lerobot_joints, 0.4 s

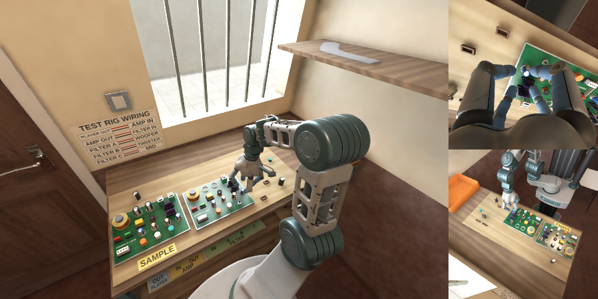R joints 76 -68 6 122 -7 50 -72, 415 -180 92, 3 8 -100, 37 93 8, 45, tips 0 -32 158, 31 0 158, 0 32 158, -32 0 158. Torso joints 574. Base. Camera 15 124 714, 67 -35 -65, -46 -89 0
{"j1.pos": 76.4, "j2.pos": -67.6, "j3.pos": 6.4, "j4.pos": 122.1, "j5.pos": -7.1, "j6.pos": 50.4, "j7.pos": -71.6, "grip.pos": 28, "thumb_x.pos": 0.0, "thumb_y.pos": -32.3, "thumb_z.pos": 157.8, "index_x.pos": 31.4, "index_y.pos": 0.0, "index_z.pos": 157.5, "middle_x.pos": 0.0, "middle_y.pos": 31.7, "middle_z.pos": 157.7, "ring_x.pos": -31.7, "ring_y.pos": 0.0, "ring_z.pos": 157.9, "t1.pos": 573.6, "forward.pos": 0.0, "left.pos": 0.0, "turn_left.pos": 0.0}

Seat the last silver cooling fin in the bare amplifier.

{"j1.pos": 73.0, "j2.pos": -55.5, "j3.pos": 19.6, "j4.pos": 103.3, "j5.pos": -5.1, "j6.pos": 56.7, "j7.pos": -90.0, "grip.pos": 31, "thumb_x.pos": 0.0, "thumb_y.pos": -34.1, "thumb_z.pos": 158.0, "index_x.pos": 34.0, "index_y.pos": 0.0, "index_z.pos": 157.5, "middle_x.pos": 0.0, "middle_y.pos": 34.4, "middle_z.pos": 157.6, "ring_x.pos": -34.5, "ring_y.pos": 0.0, "ring_z.pos": 157.9, "t1.pos": 573.5, "forward.pos": 0.0, "left.pos": 0.0, "turn_left.pos": 0.0}
